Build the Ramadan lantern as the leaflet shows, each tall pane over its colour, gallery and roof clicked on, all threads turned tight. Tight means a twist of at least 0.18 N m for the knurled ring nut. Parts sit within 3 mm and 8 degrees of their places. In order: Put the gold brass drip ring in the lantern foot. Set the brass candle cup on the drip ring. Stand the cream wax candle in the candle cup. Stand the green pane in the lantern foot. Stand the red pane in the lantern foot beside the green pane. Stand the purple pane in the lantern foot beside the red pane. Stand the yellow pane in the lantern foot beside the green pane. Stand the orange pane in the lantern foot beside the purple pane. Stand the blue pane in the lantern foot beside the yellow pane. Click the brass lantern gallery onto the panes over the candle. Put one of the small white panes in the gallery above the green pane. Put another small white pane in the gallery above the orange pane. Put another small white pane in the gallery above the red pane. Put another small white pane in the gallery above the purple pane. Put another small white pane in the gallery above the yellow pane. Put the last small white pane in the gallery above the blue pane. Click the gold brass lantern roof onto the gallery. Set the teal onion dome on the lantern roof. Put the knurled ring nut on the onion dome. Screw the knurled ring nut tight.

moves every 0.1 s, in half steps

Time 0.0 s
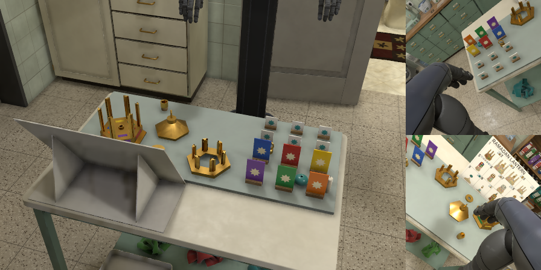C539 R497661614500600500481500402096t515488623i521606624m504606625r487607622l472604602e451650685 L603658614500600500519500598096t515512623i521394624m504394625r487393622l472396602e671647663

R499498503 L499498503
B502499499
B508495497
B517490494
B526486492
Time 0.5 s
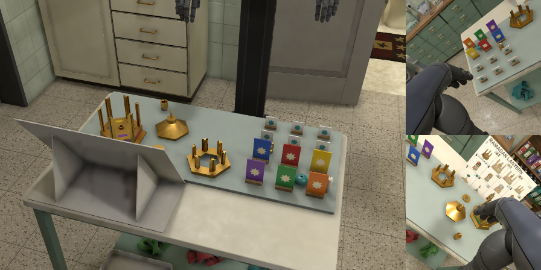C539 R493660612500600500480500402096t515488623i521606624m504606625r487607622l472604602e448650683 L598658610500600500520500598096t515512623i521394624m504394625r487393622l472396602e667647659

B533482489
B539478487
R497502499 B545474485
B549472483
B552470482
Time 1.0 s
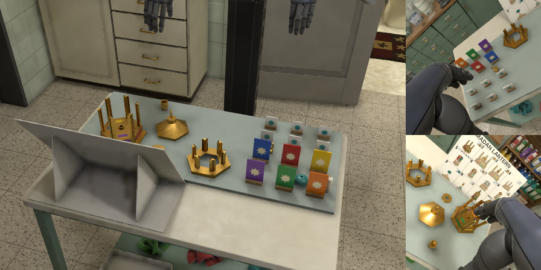C539 R468661594500600500475500403096t515488623i521606624m504606625r487607622l472604602e429650669 L573658586500600500525500597096t515512623i521394624m504394625r487393622l472396602e646647634

B553469482
B553469482
B552471482
B550472483
B546474484
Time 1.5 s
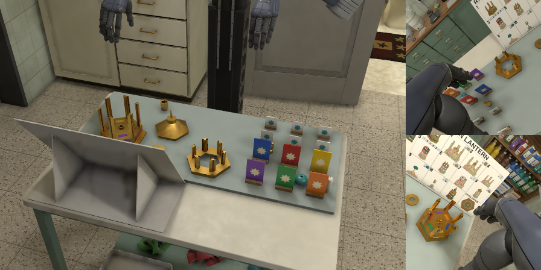C539 R437661576500600500468500405096t515488623i521606624m504606625r487607622l472604602e403650654 L541658562500600501532499595096t515512623i521394624m504394625r487393622l472396602e618647605

B540477486
L503498505 B534481488
B527484491
B520489493
B511494496
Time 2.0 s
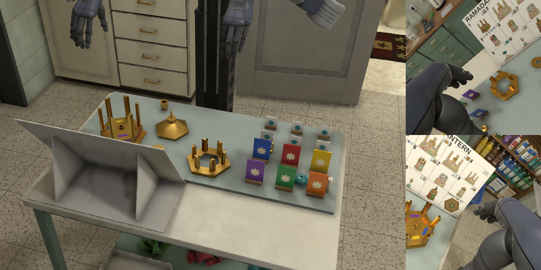C539 R419661568500600500465500406096t515488623i521606624m504606625r487607622l472604602e387650646 L522658549500600500535499594096t515512623i521394624m504394625r487393622l472396602e599647588

hold
hold
hold
hold
hold
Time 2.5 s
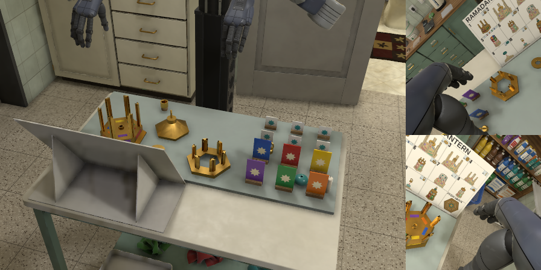C539 R420660568500600500465500406096t515488623i521606624m504606625r487607622l472604602e386650646 L523658550500600500535500594096t515512623i521394624m504394625r487393622l472396602e598647587

hold
hold
hold
hold
hold
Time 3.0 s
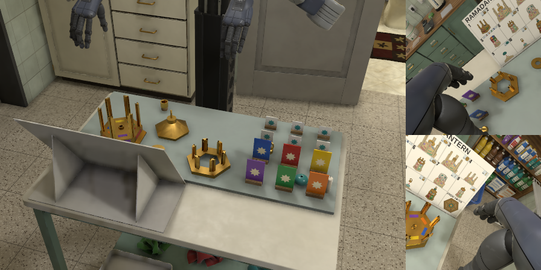C539 R419661568500600500465500406096t515488623i521606624m504606625r487607622l472604602e386650646 L523658549500600500535500594096t515512623i521394624m504394625r487393622l472396602e598647587

R501502502 L499502503
R498510501e502510499 L498510501e499510498
R498522501e501524497 L498522501e499524498
R499534503e499536498 L501534502e499536498
R502544503e500544500 L501544502e500546500
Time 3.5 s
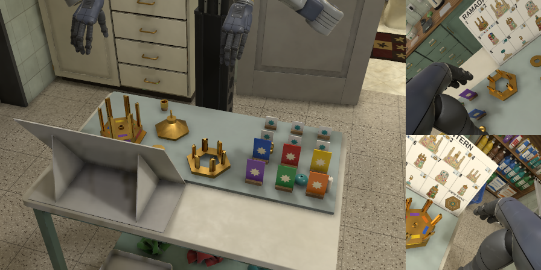C539 R419667568500600500465500406096t515488623i521606624m504606625r487607622l472604602e386655646 L523664549500600500535500594096t515512623i521394624m504394625r487393622l472396602e598652587

R502554503e502550503 L502554503e500552504
R501550502e501548502 L500548504e499548503
R499540503e502542499 L499540503e499542498
R499536503e501540497 L501538502e499538498
R499542503e502542499 L501542502e499542498
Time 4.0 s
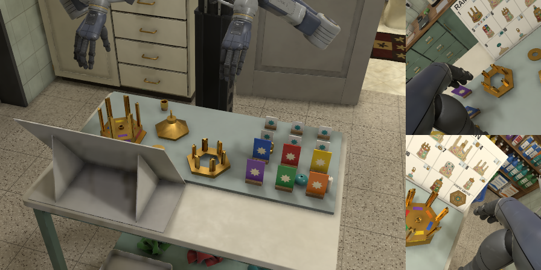C539 R419680568500600500465500406096t515488623i521606624m504606625r487607622l472604602e386667646 L523677549500600500535500594096t515512623i521394624m504394625r487393622l472396602e598665587

R501542502e499542498 L501540502e499542498
R501544502e502544499 L499542503e499544498
R501542502e502542499 L499542503e497542499
R499536503e500538500 L499538503e499540498
R499534503e499536498 L501534502e499538498
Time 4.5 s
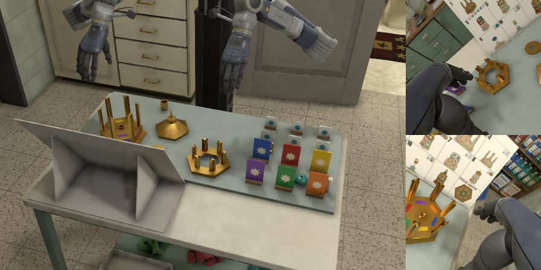C539 R419691568500600500465500406096t515488623i521606624m504606625r487607622l472604602e386679646 L523689549500600500535500594096t515512623i521394624m504394625r487393622l472396602e598676587

R499532503e500536496 L501532502e498534497
R501524502e499530494 L499524503e498528492
R501512502 L499510503
hold
hold
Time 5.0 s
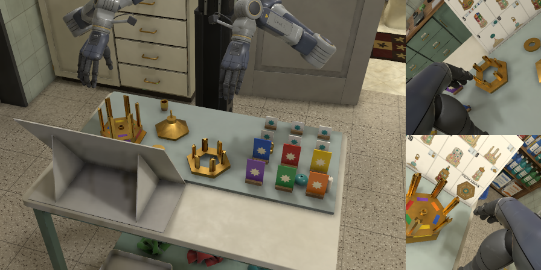C539 R419696568500600500465500406096t515488623i521606624m504606625r487607622l472604602e386685645 L523693549500600500535500594096t515512623i521394624m504394625r487393622l472396602e598682586

hold
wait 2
Li499500500m500504500
Li498500500m500524497r500516501l500505502
Li496500500m501550480r500544493l502529507
Li495500500m502554456r502562465l506558491
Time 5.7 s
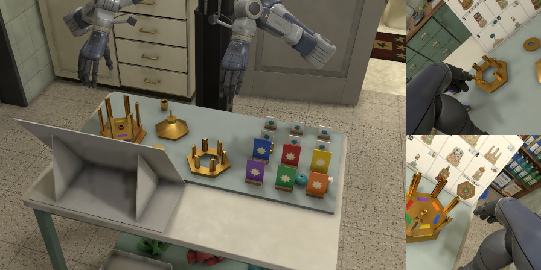C539 R419696568500600500465500406096t515488623i521606624m504606625r487607622l472604602e386685646 L523693549500600500535500594088t515512623i519394624m504422620r487414622l472406606e598682587

L501500502m502533457r503547448l507558463
Lm501511475r502518458l505531455
Lm500502493r501503482l501506468
Lm500501495
R499498503 Lt500498501i500502501r500500496l500500495
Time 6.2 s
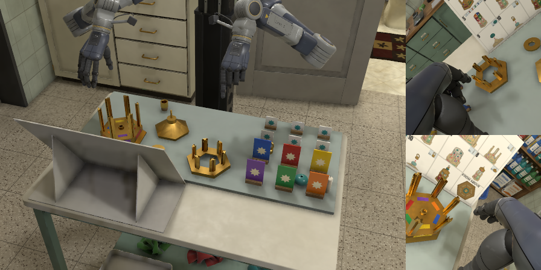C539 R419696568500600500465500406096t515488623i521606624m504606625r487607622l472604602e386685646 L523693549500600500535500594071t515512623i515396624m506456577r490460570l479461562e598682587

R494492509498500501500 L493496500500502500500t500490501i500511501
R486486516497500502500 L483494496500504500500t500488501i500512501
R464484534492498502500 L465504489499510498500t500487501i500512496
R442488555486496504500 L445518480499516498500i500510489
R427496568483496506500 L427530472499520498500i500505493
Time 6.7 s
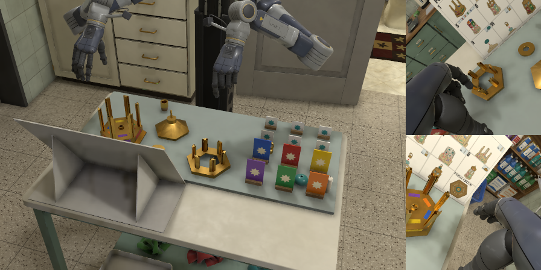C539 R412693575498600494466494406096t515488623i521606624m504606625r487607622l472604602e384688656 L515694546501600500542499591046t515496626i515415621m506456574r490460567l478461559e593681582

R420502575483496506500e503552623 L417542469498524497500t500499497i500502494
R416506577482494504500e521558630 L415550465496524498500t500495493
R416510577480494505500e544564628 L417552464497524499500t500496493
R419514578481496507500 L418552466497524499500t499497492
R421516577481496507500 L421556467497524499500t500498498i500502500r500500499e447510479
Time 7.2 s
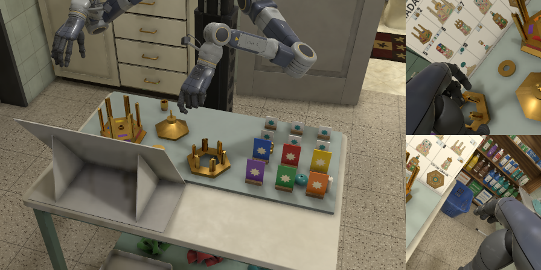C539 R389695595493597476471475408096t515488623i521606624m504606625r487607622l472604602e393704689 L492708537504600499561499579040t515491617i515417615m506456574r490460567l478461559e579684574

R421520574480496505500 L421558467496522500500t500494501i500506499m500500498r500500498l501499499e446510481
R422522572482496504500e585560535 L423560467496522500500t500499498i499500500m500501500r500500499l501500500e445512482
R433524560486496504500e574558494 L427560470496522500500i500498500m500500501e444512485
R449526548489496505500e560548475 L433560471497520499500m500500501r500500501l500500501
R468524532e541532475 L445554475497516499500
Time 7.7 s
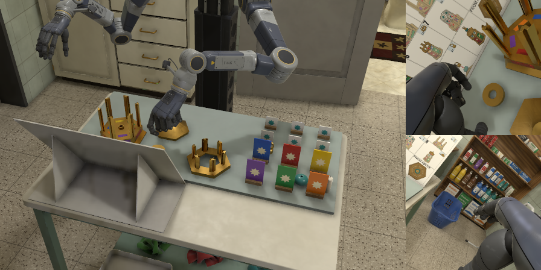C539 R370701612490591460476459412096t515488623i521606624m504606625r487607622l472604602e415720696 L471724528505600496576499565037t515489615i515417615m506456574r490460566l479461559e563687569

R484520517497500502500e523518481 L460548485497512502500
R497510507e513510490 L479534492497506502500
R500502504e502502496 L493522497498502501500
Re497498499 L500510500
L503504501
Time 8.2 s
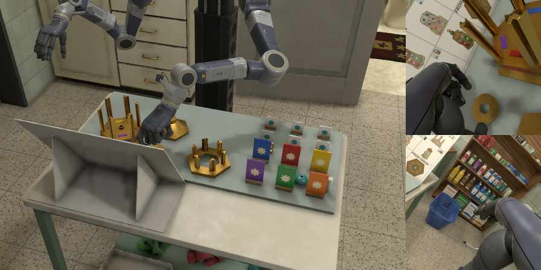C539 R368704614489590459477457413096t515488623i521606624m504606625r487607622l472604602e419723693 L465733526505600494580500560038t515490614i515417615m506456574r490460566l479461560e558689570

hold
hold
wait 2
R504498502 L502498503
R504496502 L504496502
hold
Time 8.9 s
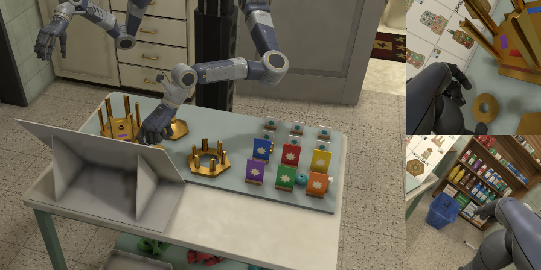C539 R368704614489590459477457413096t515488623i521606624m504606625r487607622l472604602e419723694 L466733526504600494580500560038t515490614i515417615m506456574r490460566l479461560e558689570

hold
hold
L501510502
L501522502
L501530502
L503532501
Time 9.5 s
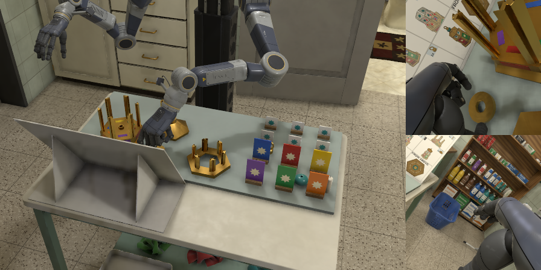C539 R368704614489590459477457413096t515488623i521606624m504606625r487607622l472604602e418723694 L465737526504600494580500560038t515490614i515417615m506456574r490460566l479461560e558691571

L503524501
L501514502t500497496i500504494
L501508502t501495493i501504493
L503506501i501504494
L503506501t501496496i501504498
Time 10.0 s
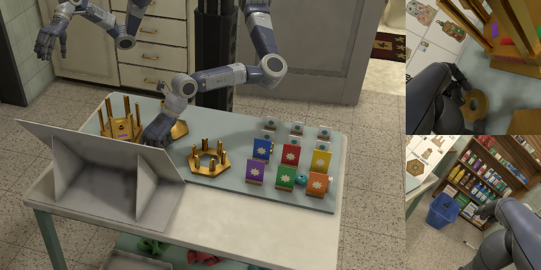C539 R368704614489590459477457413096t515488623i521606624m504606625r487607622l472604602e418723694 L465741526504600494580500560031t516485608i516422608m506456574r490460566l479461560e558693572

L503504501t500495498i500504499
L501502502t500496499i500502500
Lt500498500i500502500
Lt501497500i501504499m500500498r500500498l500500498
Lt501496499i501505499m500500497r500500497
Lm500500497r500500497l500500497
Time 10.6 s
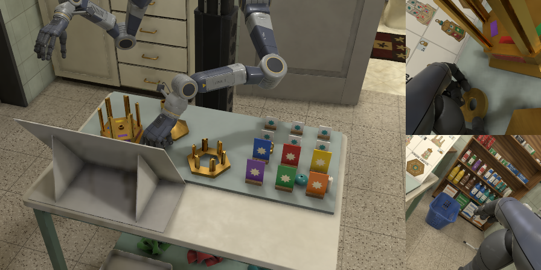C539 R368704614489590459477457413096t515488623i521606624m504606625r487607622l472604602e418723694 L465742526504600494580500560027t516482607i517424608m506456572r490460564l479461558e558694572

L501494502i500505499m500500497r500500497
L501488502
L501476502t500495499i501507498m500500498r500499498l500499498
L501462502
L499442503t499493499i501508498m500500498r500499498e501470486
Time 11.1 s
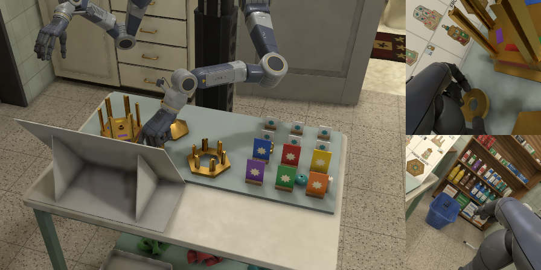C539 R368704614489590459477457413096t515488623i521606624m504606625r487607622l472604602e418723694 L465736526504600494580500560026t517482607i516424608m506456569r490459561l478460555e558692571

L496422505e496462482
L487408510500498500500t500492498i502509497m500500497r500499498l501499498e486454478
L479404515t500490498i501510497e476450477
L469404522502496499500e466448479
L460408527502494499500t500489497i501511496m500499498r500500498l500500499e455448481
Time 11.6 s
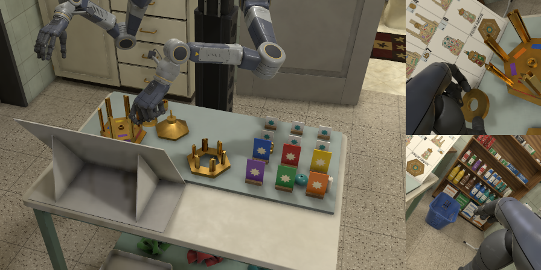C539 R368704614489590459477457413096t515488623i521606624m504606625r487607622l472604602e419723693 L459711530505600495578500562026t516482607i516425608m506456566r490458559l479459553e554680565

L451414530500494500500e446450484
L442424536500494500500t500488497i502512496m500499498r499499498l500500499e439448488
L435440543502492499500
L430456546502490499500
L434484541500492500500
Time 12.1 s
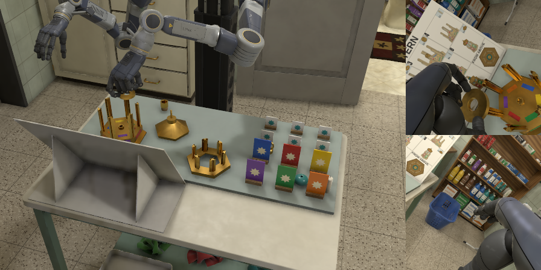C539 R368704614489590459477457413096t515488623i521606624m504606625r487607622l472604602e419723694 L444695539506600496574499567027t517482607i516425608m506455563r490457557l478459552e536667564

L446512534500494500500
L465534524500496500500
R506498501 L483542515t500488496m500500499r500500499l500499499
L494536506e497510502
L500524504e500504500
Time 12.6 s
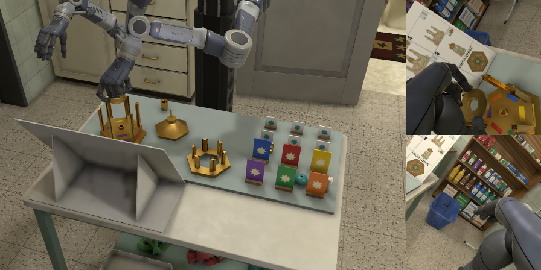C539 R368704614489590459477457413096t515488623i521606624m504606625r487607622l472604602e419723693 L434704545506600496572498570027t517482607i516424608m506455563r490457556l478458551e528669566

L503508501e498506501
R501498502 L503502501500498500500e498502501
Le498500501
L504498502
hold
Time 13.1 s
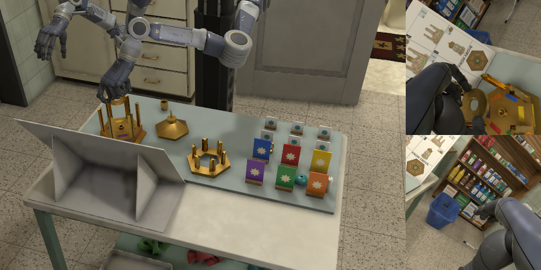C539 R368704614489590459477457413096t515488623i521606624m504606625r487607622l472604602e419723693 L435704545506600496571498570027t517482607i516424608m506455563r490457556l478458551e528670566

L503500501
L503510501
L506524501501502502500
L506544501
L506560501
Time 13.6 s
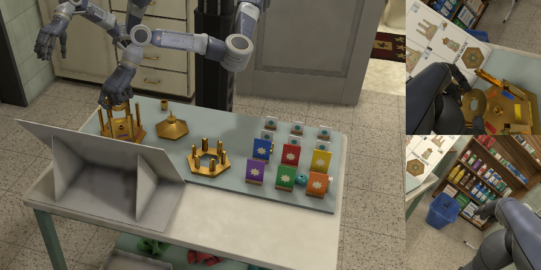C539 R368704614489590459477457413096t515488623i521606624m504606625r487607622l472604602e419723693 L435712545506600497572498570027t517482607i516424608m506455563r490457556l478458551e529673566

L504564502
L501558502e506526506
L501548502e503520505
L503536501e503516505
L504524502
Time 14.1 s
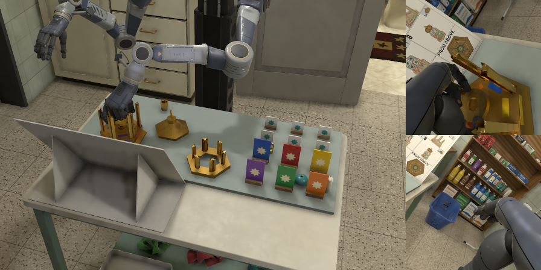C539 R368704614489590459477457413096t515488623i521606624m504606625r487607622l472604602e419723693 L435726545506600497572498570027t517482607i516424608m506455563r490457556l478458551e530680568

L503514501
hold
hold
hold
L504504502
L504508502499498503500
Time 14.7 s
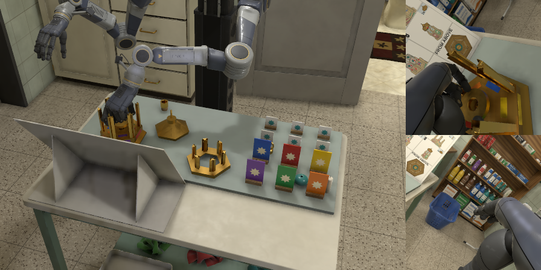C539 R368704614489590459477457413096t515488623i521606624m504606625r487607622l472604602e419723693 L435727545506600497572498570027t517482607i516424608m506455563r490457556l478458551e530682568

L503508501t498489496i502513495
L501504502
L501504502
L501506502
L503506501
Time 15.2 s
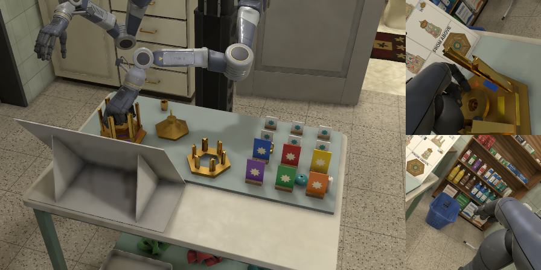C539 R368704614489590459477457413096t515488623i521606624m504606625r487607622l472604602e419723693 L435730545505600497571499570027t516481607i516424608m506455563r490457556l478458551e531683569

L504504502
L504504502
L503506501
L503506501
Lt499491498i502510497
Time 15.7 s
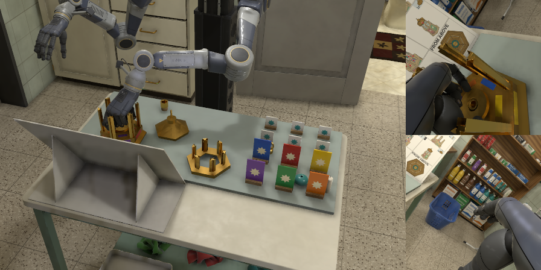C539 R368704614489590459477457413096t515488623i521606624m504606625r487607622l472604602e419723693 L435732545505600497571499570027t516481607i516424608m506455563r490457556l478458551e531684569

L501498502500500500500t500497499i501504499
L503494501t500501500i500499500
L503494501t499502501i499497500
Lt500504502i499496501
Lt499506506i499493506m500501504r500501502l500501501
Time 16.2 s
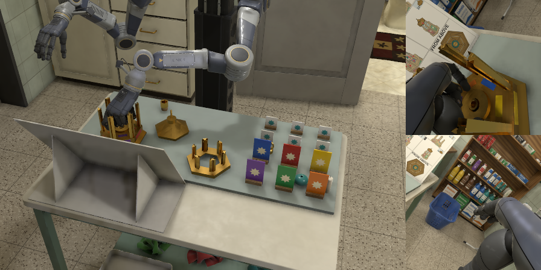C539 R368704614489590459477457413096t515488623i521606624m504606625r487607622l472604602e419723693 L435731545505600497571499570030t515484608i516422608m506455563r490457556l478458551e531684569

Lt500505505i499495506m500502507r500501504l501502505
Lm500502508l500501503
L503496501i500500501m500500506r500501506l501502505
L503490501m500499504l501501504
L503478501m500499503r500501504
